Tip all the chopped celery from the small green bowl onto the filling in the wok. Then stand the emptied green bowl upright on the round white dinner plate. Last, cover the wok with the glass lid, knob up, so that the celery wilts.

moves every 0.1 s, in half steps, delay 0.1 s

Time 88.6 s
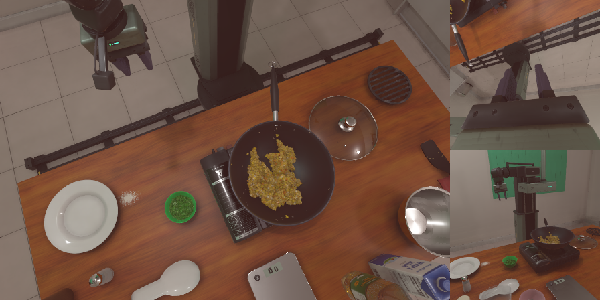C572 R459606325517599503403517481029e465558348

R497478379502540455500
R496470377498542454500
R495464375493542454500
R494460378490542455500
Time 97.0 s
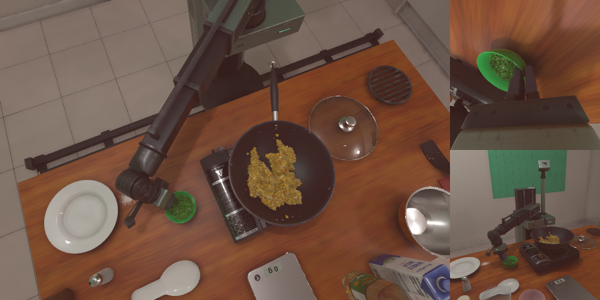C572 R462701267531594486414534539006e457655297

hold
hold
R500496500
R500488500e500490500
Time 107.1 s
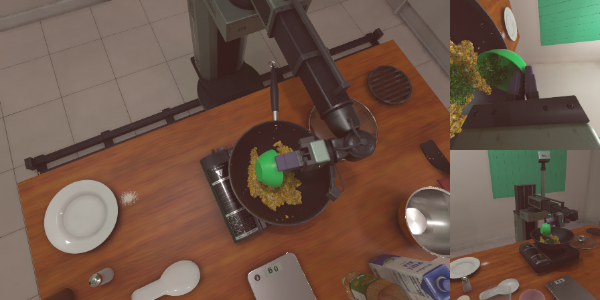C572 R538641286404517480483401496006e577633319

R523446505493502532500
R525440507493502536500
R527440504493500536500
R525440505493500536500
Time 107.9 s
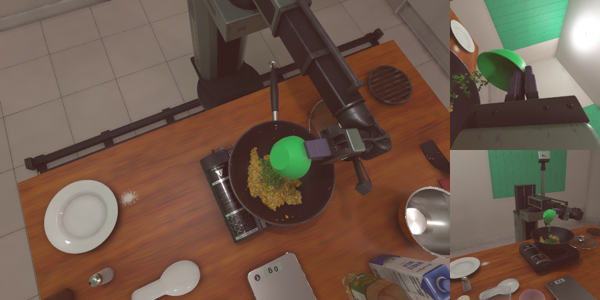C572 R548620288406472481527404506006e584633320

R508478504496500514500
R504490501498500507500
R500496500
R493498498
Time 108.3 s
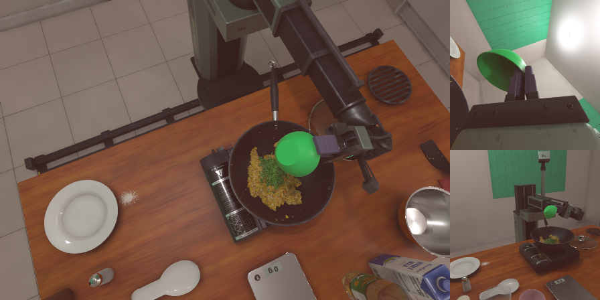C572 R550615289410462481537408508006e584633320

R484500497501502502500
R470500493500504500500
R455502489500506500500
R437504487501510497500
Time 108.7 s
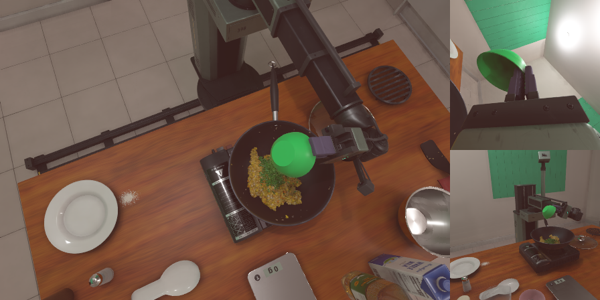C572 R547614288410461483538408507006e581633319

R423512483500510494500
R412522480501510485500
R405534480503512478500
R401548481503512470500
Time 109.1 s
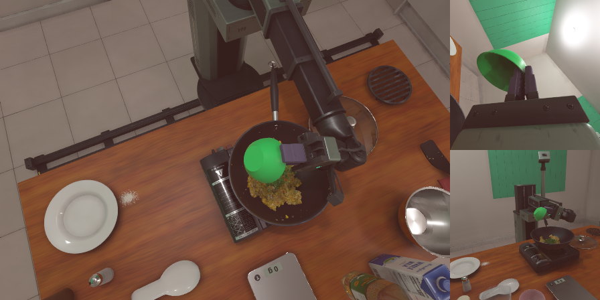C572 R530617284407466489534406504006e568634313

R400560482500512462500
R397568481501514458500
R397574481500514456500
R398578483498514454500
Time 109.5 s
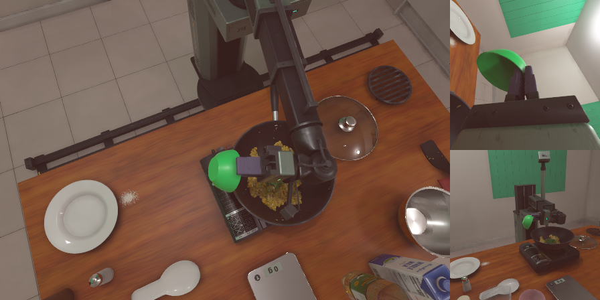C572 R505631279400495500505400500006e547633303

R396578485498514454500
R396576485496516455500
R398574485494516456500
R398572485494516456500
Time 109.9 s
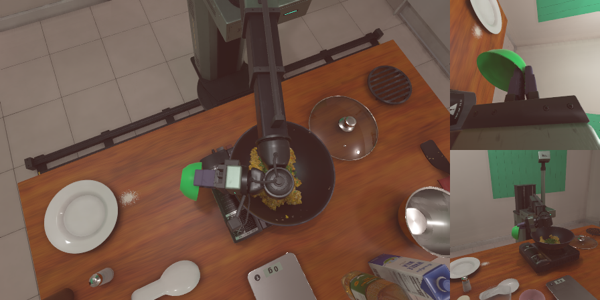C572 R482647276404527512473404504006e525633294

R397568487492518456500
R400566488490518457500
R400562490488518458500
R403558492487522460500
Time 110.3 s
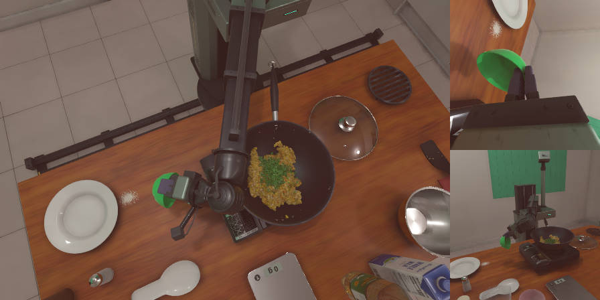C572 R462659273418554520448416513006e505633288

R403554493485528459500
R406550495483534459500
R409546498481540462500
R411540499478546463500
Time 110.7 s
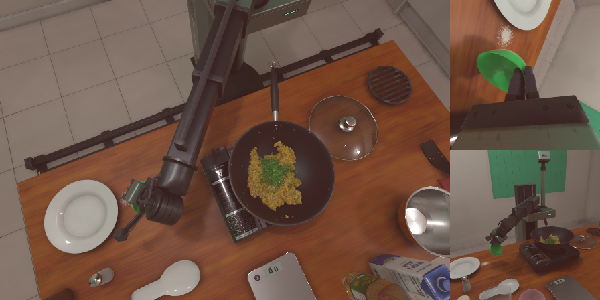C572 R441671271444578527430437535006e475633282

R414534501474550466500
R418530499469550470500
R422526498468550473500
R423518497465550476500
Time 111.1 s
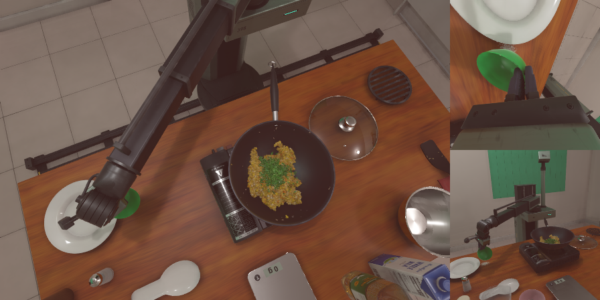C572 R422679271476594525437465569006e444633281

R425512495464550478500
R429508494460548481500
R432502491460546486500
R440496490460542492500
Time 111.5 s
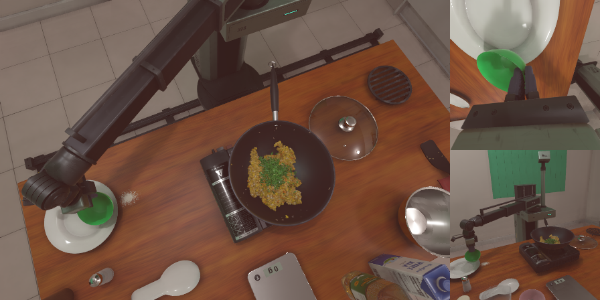C572 R405682270499600503465497594006e419633289

R450490489461538496500
R465490490468532498500
R477490493475524500500
R488492495481514500500
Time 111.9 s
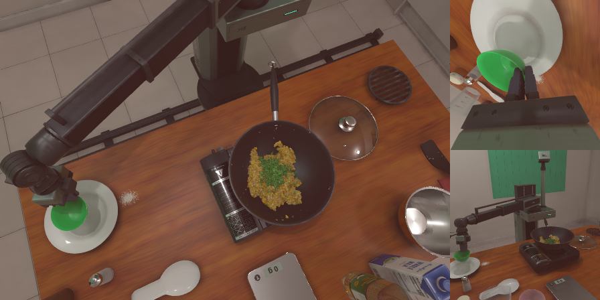C572 R393680267501596473497527596006e408633301

R497494499487508500500
R502498499494504502500
R502500499
hold
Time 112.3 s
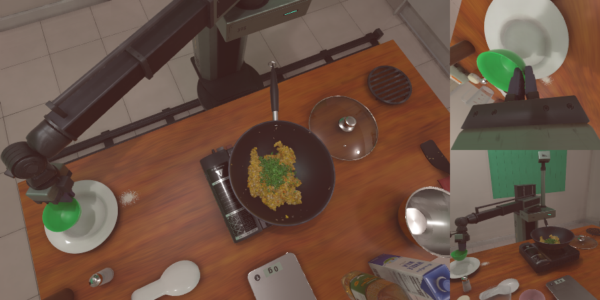C572 R392679267499594466502534594006e408633303

hold
R500504500
R500516500e500518500
R500534500e500532500
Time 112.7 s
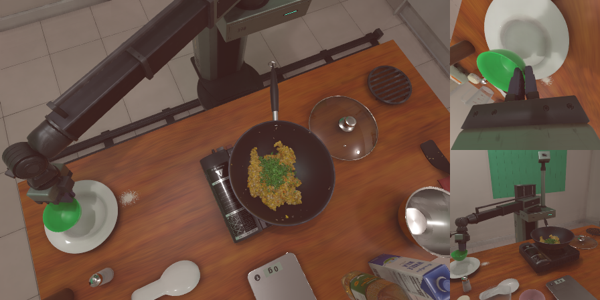C572 R392681267499594466502534594006e408635303

R500548500e499542498
R500556500e501544496
R500558500e500544494
R500554500e499544498
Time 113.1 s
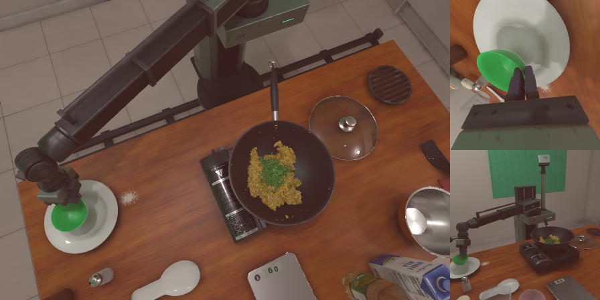C572 R392689267499594467502533594006e408642303

R500552500e500542500
R500544500e501542504
R500528500e501528504
R500508500
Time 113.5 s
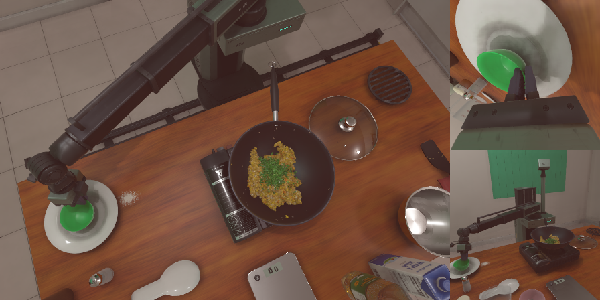C572 R392699267499594466502534594006e408653303

hold
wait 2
R500500500500500500519
hold
hold
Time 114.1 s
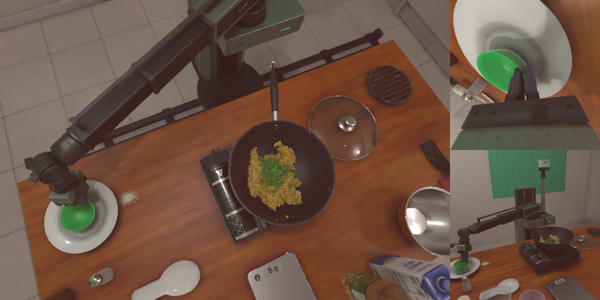C572 R392699267499594466502534594006e408653303

hold
hold
hold
hold
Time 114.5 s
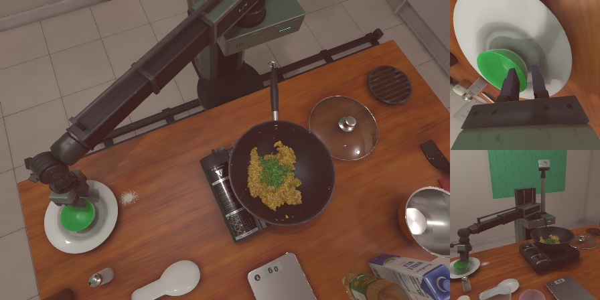C572 R392699267499594466502534594025e408653303

R500496500496500499500
R501492502487500500500
R500484506477500501500
R501478508469500502500
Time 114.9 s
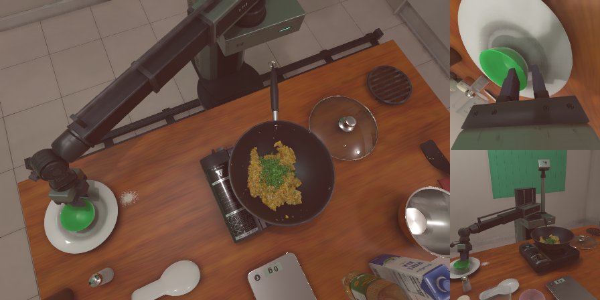C572 R392698267499591459502541591025e409653305

R500470513465500501500
R500466513465500501500
R500464513465500501500
R500464513466500500500
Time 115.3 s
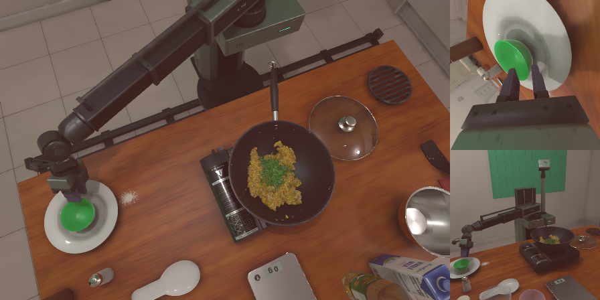C572 R392691270498578438502562578025e410653317

R501470510475500500500
R500482506485500501500
R499492503
R501496502498500501500
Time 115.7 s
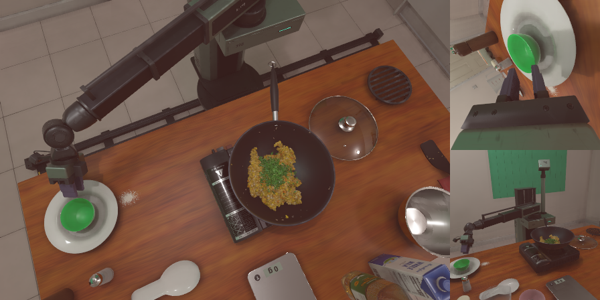C572 R392686272498568426501574568025e410653326

hold
hold
hold
R500490500e500490500
R500474500e500474500
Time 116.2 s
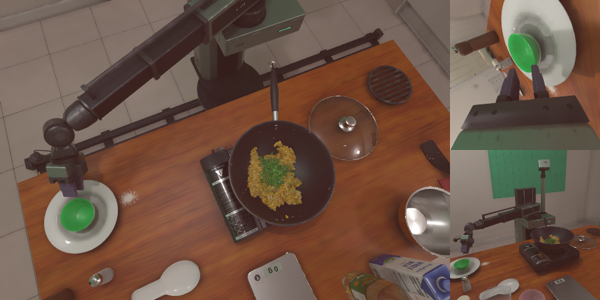C572 R393686272498567426501574567025e411653326

R500456500e498462501
R500446500e499456504
R500444500e499456504
R500448500e499456503
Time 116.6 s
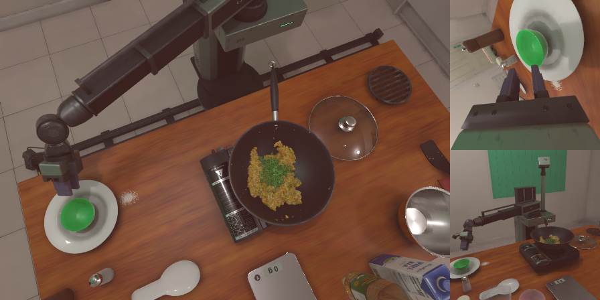C572 R393677272498566425501575566025e411643327

R500448500e499456503
R500452500e500458500
R500462500e499458496
hold
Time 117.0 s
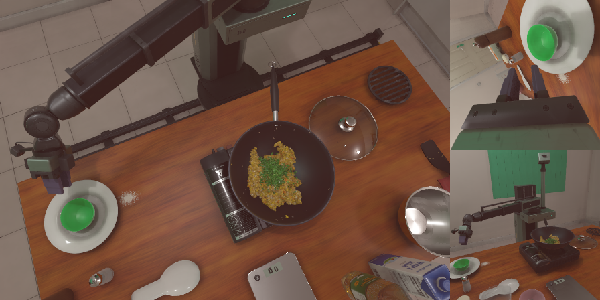C572 R393667272498566425501575566025e411633326

hold
hold
hold
hold
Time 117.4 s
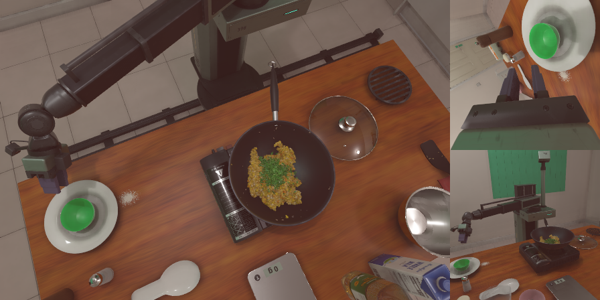C572 R393665272498567426501574567025e411633326

R509492501496500499540
R525484505487498500540
R547472510479494500540
R568458516468492500540
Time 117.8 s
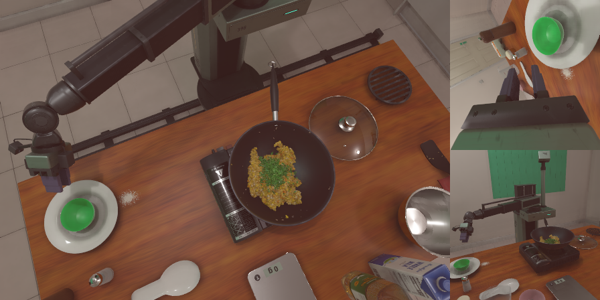C572 R396663272499562422501578562026e413633328

R591440521460490498540
R607426524453486498540
R614418526449484498500
R614418528448484496500
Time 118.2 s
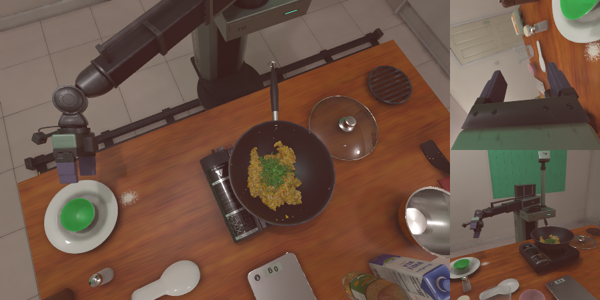C572 R417650277507536407497593536083e428633340

R615426530454484494500
R615436530462482493500
R615452532473480494500
R615470532484478497500
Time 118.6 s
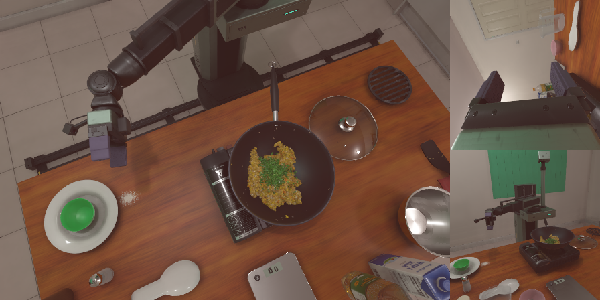C572 R442636284520506402499600506087e446633350

R617484531491478499500
R617492531497478499500
R615498532500476500500
R615500532500474500500
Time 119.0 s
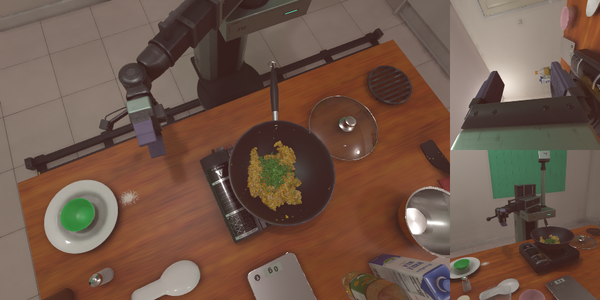C572 R467633291535501406500600501087e462633357

R616500534500474500500
R616500534500474500500
R616500534500474500500
R616500534500474500500
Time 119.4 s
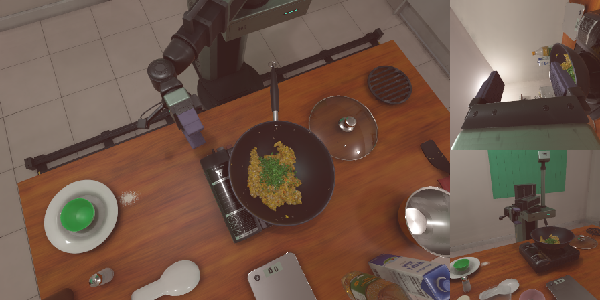C572 R492633299551500414500600500087e477632362

R616500534500472500500
R619500535500470500500
R617502536500468500500
R617502536500468500500
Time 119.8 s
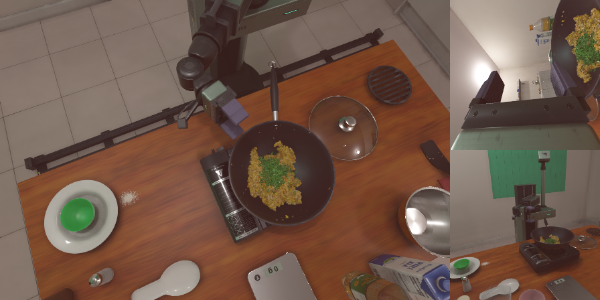C572 R521633307570500428500600500087e495632366

R617500536500468500500
R615500538500468500500
R615502538500466500500
R615506536501464502500
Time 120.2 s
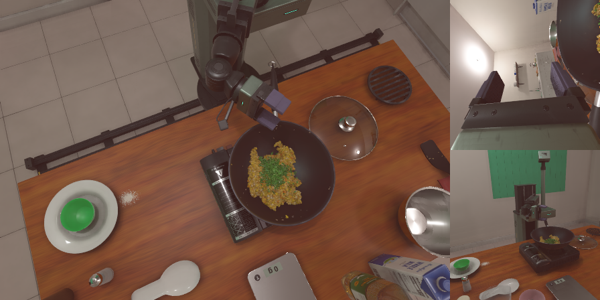C572 R546633315584501446500600500087e510632366

R615518536505464509500
R614532539507464517500
R614550539509462529500
R612568540512460538500
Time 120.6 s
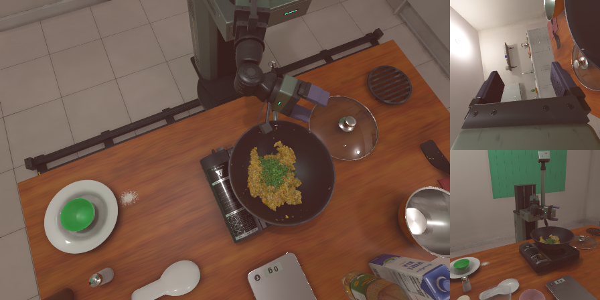C572 R568638323594510467490599503087e521633364

R610578540511460547500
R607582539508458552500
R607582539505456553500
R605580538499454555500
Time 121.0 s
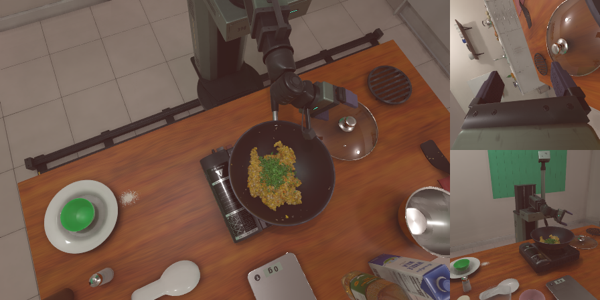C572 R592654331590543497457590501087e540633358

R602574536494454554500
R595568534492456553500
R581562529488458552500
R561554520482462550500
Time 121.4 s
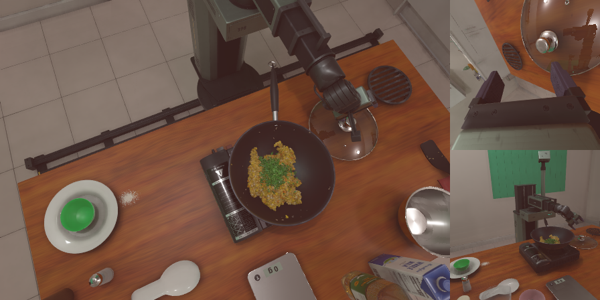C572 R616671340559578521426562473087e575633352

R538546513479466547500
R517538507477470547500
R502530499474474544500
R494522496473476540500
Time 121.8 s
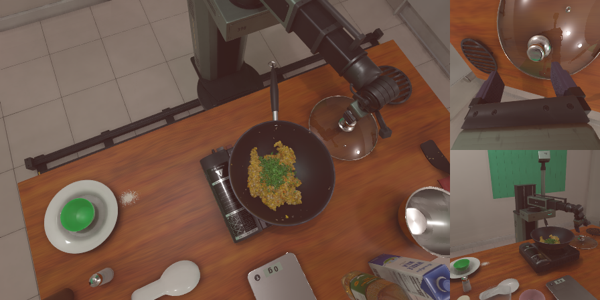C572 R621679342527595517420532450087e591633353

R492514496476480535500
R495508497480484528500
R497504497487490517500
R497500499492494509500
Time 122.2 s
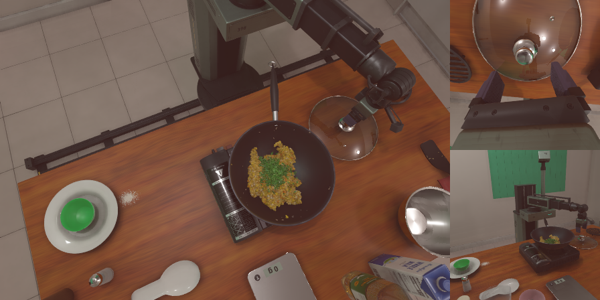C572 R619682341503600502424504435087e601633359

hold
R500500500
hold
hold
hold
